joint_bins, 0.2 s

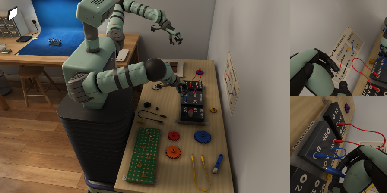R joints 114 17 -112 96 61 -55 70, 491 93 126, 47 -30 -83, 43 90 -9, 1, tips 14 28 90, 16 47 91, 6 37 53. L joints 79 122 -71 130 124 -32 1, 416 334 322, 25 -14 -96, -83 47 -29, 14, tips 14 -21 91, 14 -59 92, 5 -36 63. Torso joints 258. Base. Camera 460 -849 907, -17 75 -64, 98 17 -6

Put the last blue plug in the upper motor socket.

124 119 122 118 123 100 149 0 128 128 128 128 128 128 128 128 128 128 128 128 128 128 128 128 45 128 128 128 128 128 128 128 128 128 128 128 128 128
